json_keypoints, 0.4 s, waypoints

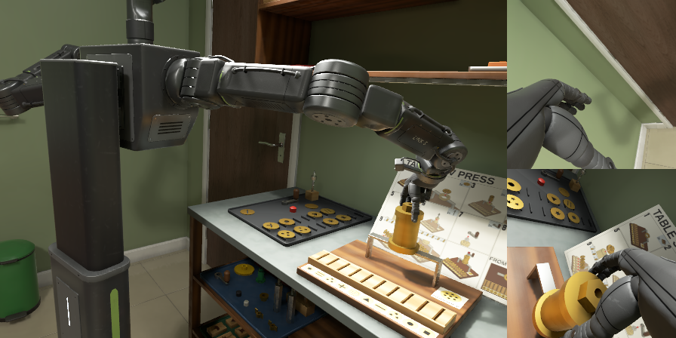R 388 -605 1024, -2 0 -100, 89 45 -2, 70, tips 12 -2 104, 20 81 105, 6 81 106, -8 34 51, -18 34 46. L 293 607 1242, 31 14 -94, -85 -40 -34, 81, tips 13 10 103, 18 -89 104, 3 -90 105, -11 -90 102, -24 -88 86. Base. Camera -476 -766 1304, 78 58 -24, 61 -79 6
{"right": {"points": [390.2, -604.7, 1143.8, 347.5, -625.5, 1024.7, 428.0, -584.6, 1023.0], "thumb": [11.8, -2.1, 104.3], "index": [20.2, 80.7, 105.2], "middle": [5.5, 80.8, 105.6], "ring": [-8.3, 33.8, 51.0], "little": [-18.4, 33.7, 45.6]}, "left": {"points": [255.8, 590.4, 1354.6, 249.9, 587.5, 1224.7, 335.7, 627.4, 1258.9], "thumb": [12.6, 10.4, 103.3], "index": [17.7, -89.1, 104.2], "middle": [3.3, -89.5, 105.2], "ring": [-10.5, -90.1, 102.1], "little": [-23.7, -87.9, 85.7]}, "base": [0.0, 0.0, 0.000]}

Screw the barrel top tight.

{"right": {"points": [389.9, -603.2, 1145.2, 354.9, -632.6, 1025.5, 423.9, -575.0, 1024.9], "thumb": [11.9, -2.5, 104.3], "index": [20.1, 80.8, 105.2], "middle": [5.4, 80.0, 105.5], "ring": [-8.2, 33.8, 54.0], "little": [-18.0, 32.7, 49.8]}, "left": {"points": [256.8, 591.2, 1354.1, 250.8, 588.2, 1224.1, 336.7, 628.2, 1258.2]}, "base": [-0.4, 0.7, 0.000]}
